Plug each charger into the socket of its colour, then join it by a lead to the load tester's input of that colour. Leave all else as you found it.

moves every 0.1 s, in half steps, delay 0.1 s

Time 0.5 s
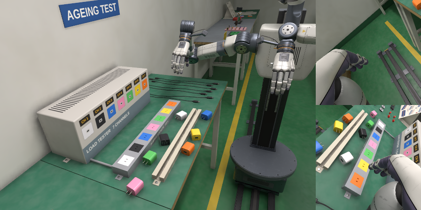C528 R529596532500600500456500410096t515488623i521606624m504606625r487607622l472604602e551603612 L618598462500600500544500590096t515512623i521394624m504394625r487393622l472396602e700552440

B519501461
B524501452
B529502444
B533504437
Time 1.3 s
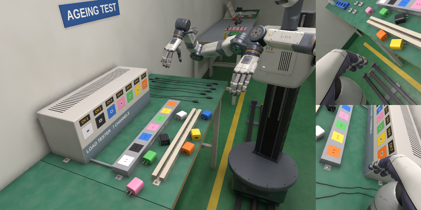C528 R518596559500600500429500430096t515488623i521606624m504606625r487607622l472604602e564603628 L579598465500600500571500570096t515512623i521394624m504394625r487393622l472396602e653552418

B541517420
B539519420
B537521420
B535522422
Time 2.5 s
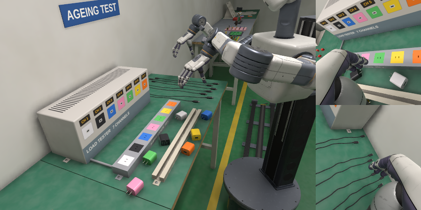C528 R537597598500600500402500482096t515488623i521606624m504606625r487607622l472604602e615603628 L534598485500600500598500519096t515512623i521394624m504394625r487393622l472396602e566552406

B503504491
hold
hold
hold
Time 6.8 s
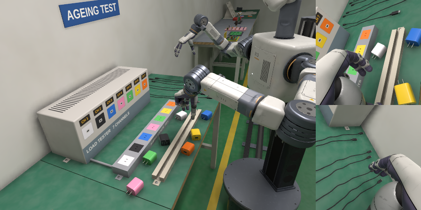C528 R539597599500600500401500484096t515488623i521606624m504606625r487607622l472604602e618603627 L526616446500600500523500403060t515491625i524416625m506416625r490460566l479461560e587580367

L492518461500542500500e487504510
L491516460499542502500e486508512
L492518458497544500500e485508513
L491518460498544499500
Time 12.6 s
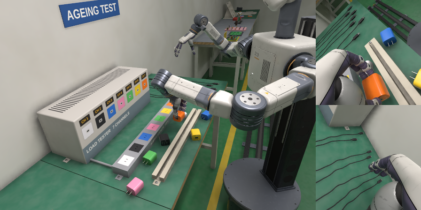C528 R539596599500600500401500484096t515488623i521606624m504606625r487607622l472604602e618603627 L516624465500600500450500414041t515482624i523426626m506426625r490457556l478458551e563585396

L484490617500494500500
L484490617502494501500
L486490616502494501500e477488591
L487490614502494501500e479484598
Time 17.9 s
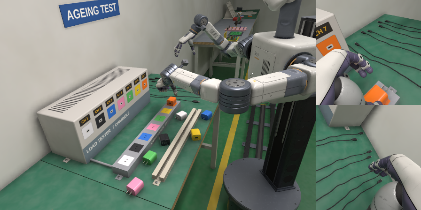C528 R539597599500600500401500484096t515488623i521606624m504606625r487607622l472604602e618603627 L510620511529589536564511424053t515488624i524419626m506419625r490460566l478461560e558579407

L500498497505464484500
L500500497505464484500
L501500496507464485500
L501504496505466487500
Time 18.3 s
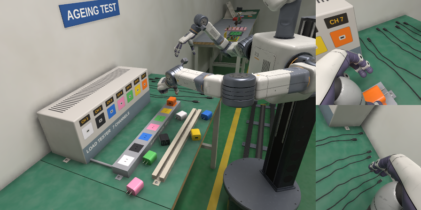C528 R539597599500600500401500484096t515488623i521606624m504606625r487607622l472604602e618603627 L510620510528584546581505442053t515488624i524419626m506419625r490460566l478461560e559572404

L501516498504472488500
L500530500502482491500e500476510
L500526500e498490509
Le499494504
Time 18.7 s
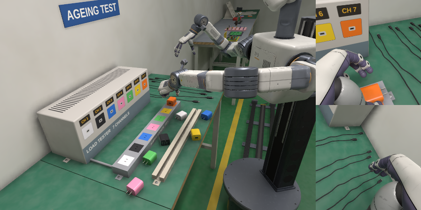C528 R539597599500600500401500484096t515488623i521606624m504606625r487607622l472604602e618603627 L510623510526581553590500456053t515488624i524419626m506419625r490460566l478461560e560565404

L500502500500498500500
hold
hold
hold
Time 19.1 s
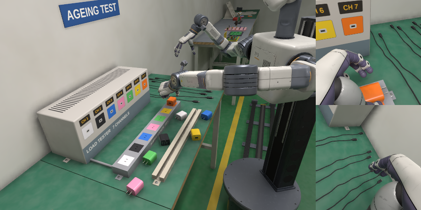C528 R539596599500600500401500484096t515488623i521606624m504606625r487607622l472604602e618603627 L510624510525581553590500457053t515488624i524419626m506419625r490460566l478461560e560564405

L498518499
L498534499500502500500
L498546499
L500542500
L500534500
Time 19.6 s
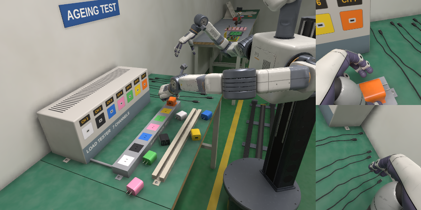C528 R539597599500600500401500484096t515488623i521606624m504606625r487607622l472604602e618603627 L510629510526581553590500456053t515488624i524419626m506419625r490460566l478461560e559568405

L502524501
L500514500
hold
hold
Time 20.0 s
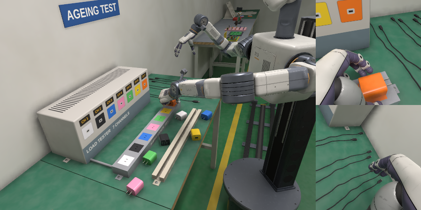C528 R539597599500600500401500484096t515488623i521606624m504606625r487607622l472604602e618603627 L510635510526581553590500456053t515488624i524419626m506419625r490460566l478461560e558571406

hold
Lt500495500i500505500m500505500
hold
Li500505500m500505500
Lt500496500i500506500m500505500
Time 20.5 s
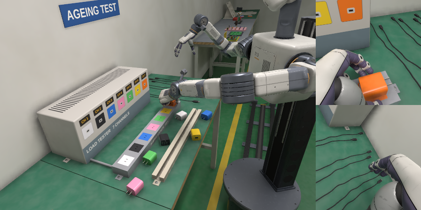C528 R539597599500600500401500484096t515488623i521606624m504606625r487607622l472604602e618603627 L510635510526581553590500456047t515485625i524423626m506423625r490460566l478461560e558571406

Lt500496500i500506500m500505500
Lt500496500i500506500m500505500
Lt500496500i500507500m500505500
Lt500499500i500502500m500501500
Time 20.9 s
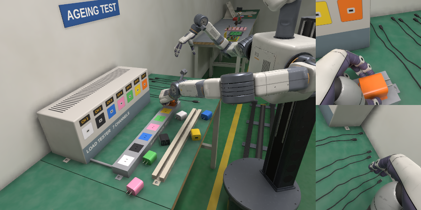C528 R539597599500600500401500484096t515488623i521606624m504606625r487607622l472604602e618603627 L510635510526581553590500456038t515481625i524428626m506428626r490460566l478461560e558571406

Lt501488498i499506498m500505498r500500499l501500499
Lt502475494i499511497m500510496r500500497l501500497
Lt503467489i498516495m499514494
Lt503468490r500500497
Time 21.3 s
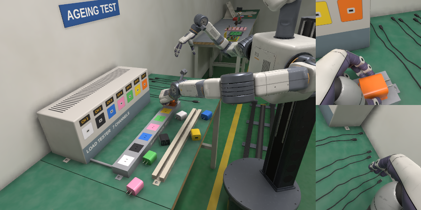C528 R539597599500600500401500484096t515488623i521606624m504606625r487607622l472604602e618603627 L510635510526581553590500456035t515480625i524430626m506430625r490460565l479461559e558571406

Lt503468490i498518495m499515495r500500497l501500497
hold
Lr500500497
Lr500500497l500500498
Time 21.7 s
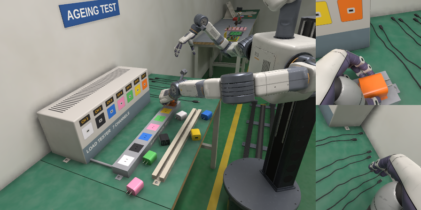C528 R539597599500600500401500484096t515488623i521606624m504606625r487607622l472604602e618603627 L510635510526581553590500456034t515479624i524430626m506430625r490460561l479461555e558571406

L500496500
L500480500
L500460500r500499498l500499498
L500442500498504506500
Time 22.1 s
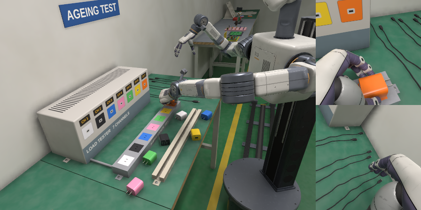C528 R539597599500600500401500484096t515488623i521606624m504606625r487607622l472604602e618603627 L510634510526581553590500456034t515479624i524431626m506430625r490460559l479461553e559570405

L502436501496510512500
L503454502491516521500r499499499l500499499
L503478502491522528500e503482500
L503494502488524531500
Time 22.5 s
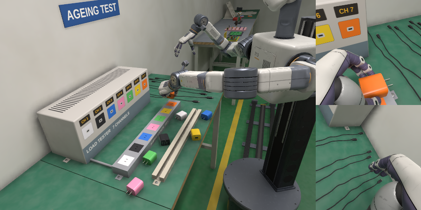C528 R539596599500600500401500484096t515488623i521606624m504606625r487607622l472604602e618603627 L510623510522584549587505451034t515479624i524431626m506430625r490459557l479460551e560565404

L503498502488524531500r500498499l500499500
L506496502490524533500
L506498502490524533500
L504498501490524533500
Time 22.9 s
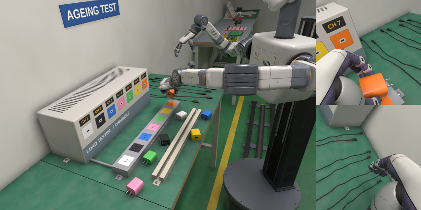C528 R539597599500600500401500484096t515488623i521606624m504606625r487607622l472604602e618603627 L510622510511591540576519437034t515479624i524431626m506430625r490457556l478458551e560563404

L503498502488524531500
L504498501488524531500e502490501
L506498502488524534500
L506500502488524534500
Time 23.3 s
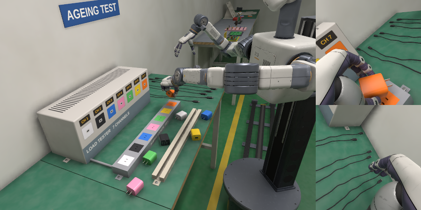C528 R539597599500600500401500484096t515488623i521606624m504606625r487607622l472604602e618603627 L510622510496595532559528424034t515479624i524431626m506430625r490457556l478458551e560562404

L506500502488524531500
L504500501488524531500
L504500501488524531500
L504500501490524533500
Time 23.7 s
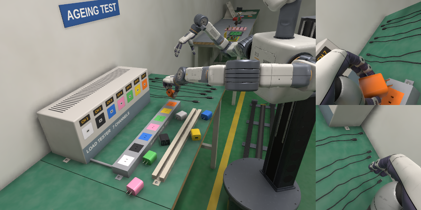C528 R539597599500600500401500484096t515488623i521606624m504606625r487607622l472604602e618603627 L511622510479594526539532414034t515479624i524431626m506430625r490457556l478458551e560560405

L504498501490524533500
L506500499488524531500
L506500499488524531500
L504502501488524531500
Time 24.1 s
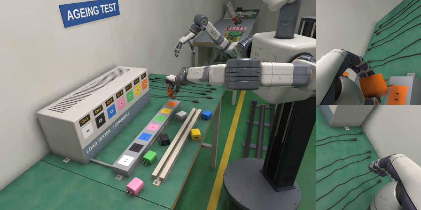C528 R539597599500600500401500484096t515488623i521606624m504606625r487607622l472604602e618603627 L511622510463590524517532407034t515479624i524431626m506430625r490457556l478458551e561559404

L504500501490524533500
L506500499490524533500
L506502499488524531500
L506502499488524531500
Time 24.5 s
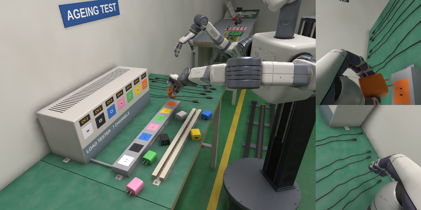C528 R539597599500600500401500484096t515488623i521606624m504606625r487607622l472604602e618603627 L511622510448582525495526403034t515479624i524431626m506430625r490457556l478458551e561558404

L504502501488524531500
L503502500490524533500
L504502498488524531500
L504506498488524531500
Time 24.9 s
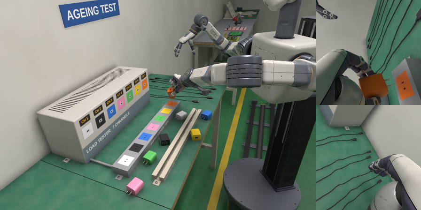C528 R539597599500600500401500484096t515488623i521606624m504606625r487607622l472604602e618603627 L511621511436571528474515404034t515479624i524431626m506430625r490457556l478458551e561557404

L503510500491522528500
L503524500494516521500
L501536498496510512500
L500530500
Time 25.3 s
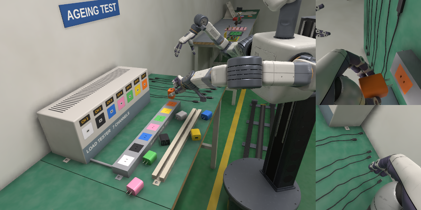C528 R539597599500600500401500484096t515488623i521606624m504606625r487607622l472604602e618603627 L512623511428560534459502409034t515479624i524431626m506430625r490457556l478458551e561559403

hold
hold
hold
hold
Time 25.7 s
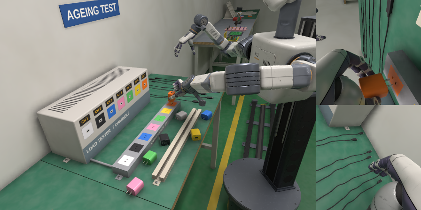C528 R539597599500600500401500484096t515488623i521606624m504606625r487607622l472604602e618603627 L512627511427559534457500410034t515479624i524431626m506430625r490457556l478458551e561563403

L499504502500496500500
L500510503502494501500
L500512503
L499510502501496498500
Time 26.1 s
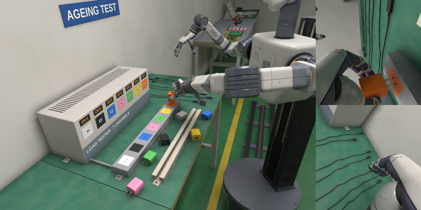C528 R539597599500600500401500484096t515488623i521606624m504606625r487607622l472604602e618603627 L512628511426559533459500409034t515479624i524431626m506430625r490457556l478458551e560566402

L499508502
L500510500500500500500
hold
hold
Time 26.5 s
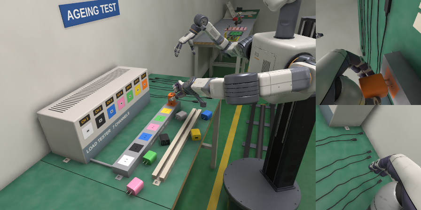C528 R539597599500600500401500484096t515488623i521606624m504606625r487607622l472604602e618603627 L512630511426559532461501408034t515479624i524431626m506430625r490457556l478458551e560570402

L500502500
hold
hold
L500508500
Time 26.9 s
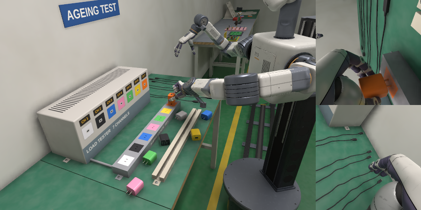C528 R539597599500600500401500484096t515488623i521606624m504606625r487607622l472604602e618603627 L512630511426559533460501408034t515479624i524431626m506430625r490457556l478458551e560570401

L500514500
L498520499
L498524499
hold
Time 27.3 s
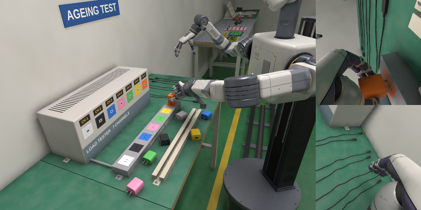C528 R539596599500600500401500484096t515488623i521606624m504606625r487607622l472604602e618603627 L512631511426558533460501408034t513479624i524431626m506430625r490457556l478458551e560572401

hold
Lt507468490
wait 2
L498506499t504483497i499509498m500508498
L500500500t499500500i500501500m500501500
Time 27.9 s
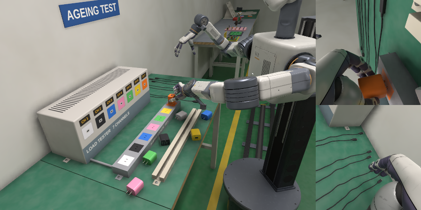C528 R539596599500600500401500484096t515488623i521606624m504606625r487607622l472604602e618603627 L512632511425558533460501408034t513479624i524431626m506430625r490457556l478458551e560573401

Lt500502500i500498500m500498500
L500498500t499504500i500496500m500496500
L500484500501496496500t501508500i500489500m500489500r500501502l500501501
L499468502502492491500t502509500i500488500m500489500r500503503l500501503
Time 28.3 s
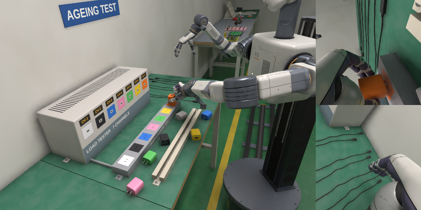C528 R539597599500600500401500484096t515488623i521606624m504606625r487607622l472604602e618603627 L512632511426559533460501408039t512482624i524429626m506428625r490457556l478458551e560572401

L499462502501488483500t502505500i500492500m500493500r500501505
L500470503498482476500t502501500r500501503l501502506
L499474504499478472500t501498500m500501500r500499505l501500503
L498476503499478472500i500501500r500501505l500500503
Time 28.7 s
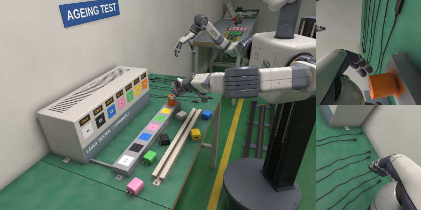C528 R539596599500600500401500484096t515488623i521606624m504606625r487607622l472604602e618603627 L512626511430566527468505405056t514489625i524418626m506418626r490459560l478460555e560564404

L496476502499478472500r500501505l500500502
L496478502499478472500l500500502e507438533
L498482503500482477500e506458525
L499486502501488483500l501500501e503476515
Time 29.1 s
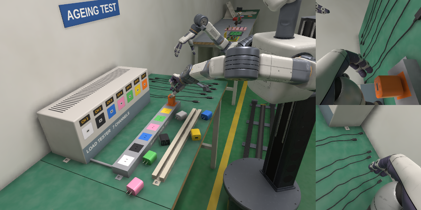C528 R539596599500600500401500484096t515488623i521606624m504606625r487607622l472604602e618603627 L512622511441579517484509402054t515488625i524419626m506419626r490460566l478460558e561552410

L500494500500494490500e502490507
hold
Ll500501501
hold
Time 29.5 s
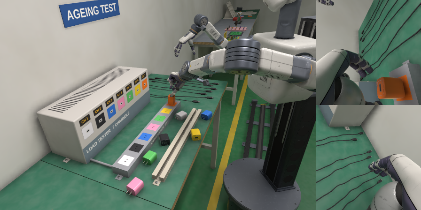C528 R539597599500600500401500484096t515488623i521606624m504606625r487607622l472604602e618603627 L512621512447583514491511401054t515488625i524419626m506419626r490460566l479460559e561549412

hold
L497500500499494494500t500488500i500512500m500512500e495514496
L497500500498490486500e492524494
L496500499499484479500t500488500i500513500m500513500
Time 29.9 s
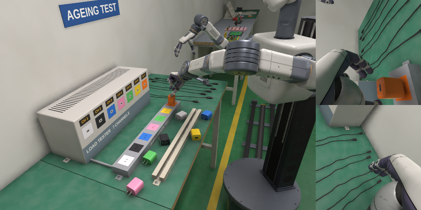C528 R539596599500600500401500484096t515488623i521606624m504606625r487607622l472604602e618603627 L512621512448585512493510401043t515483625i524424626m506424626r490460566l479461560e561549412

L496500499500482474500t500489500i500514500m500513500
L494500501499480472500t500489500i500507500m500511500
L494500501499478472500t500490499i500507499m500506499
L494500501499478472500t500496499i500504499m500504499
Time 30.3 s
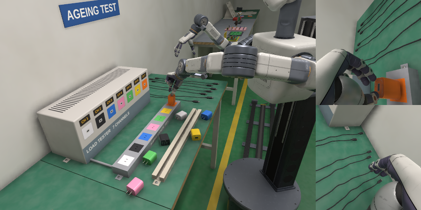C528 R539597599500600500401500484096t515488623i521606624m504606625r487607622l472604602e618603627 L511621511463593507507510401015t515469625i524438626m506439626r490460566l479461560e560552412

L496500499499478472500t500497499i500504499m500503499
L493500499501478470500t501488496i499508498m500507497r500500498l500499498
L493500499499478472500t500496499i499502499m500502499r500500499l500500499
L493502499499478472500t502485495i499507498m500506497r500500498l500500498
